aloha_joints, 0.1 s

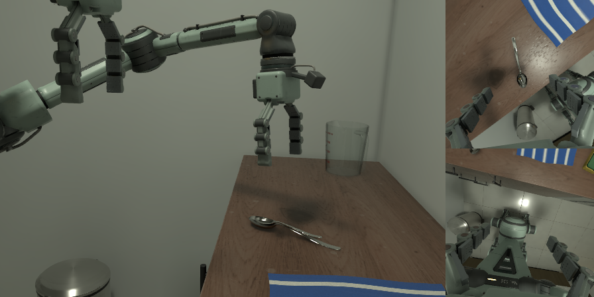R joints 137 22 -92 92 -45 103 -106, 407 -14 1077, 0 0 -100, 0 -100 0, 116. L joints -59 147 68 68 116 -90 4, 660 216 945, 9 -8 -99, -46 -89 3, 116. Torso joints 229. Camera 638 -515 1136, -12 97 -23, 99 13 2
[-1.024, 2.558, 1.194, 1.181, 2.031, -1.576, 0.063, 1.00, 2.396, 0.380, -1.612, 1.598, -0.786, 1.795, -1.845, 1.00, 0.229]

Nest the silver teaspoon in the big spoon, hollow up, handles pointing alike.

done
